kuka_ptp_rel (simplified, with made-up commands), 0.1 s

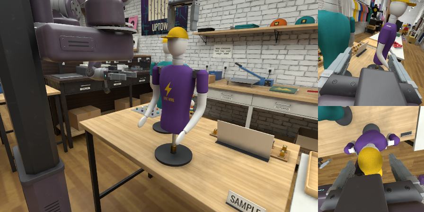R joints 7 -12 24 119 2 48 -10, 321 -215 528, 1 2 -100, 3 -100 -2, 88. L joints 35 50 72 80 -99 -86 -22, 292 83 328, 42 -91 0, -91 -42 1, 94. Torso joints 980. Base. Camera -197 -635 441, 67 68 -30, 72 -70 2

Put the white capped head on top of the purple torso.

R: PTP_REL {A1 2.44, A2 2.22, A3 -0.55, A4 -2.66, A5 -0.19, A6 0.79, A7 2.89}
L: PTP_REL {A1 0.08, A2 -0.02, A3 0.04, A4 0.03, A5 -0.08, A6 0.03, A7 -0.07}
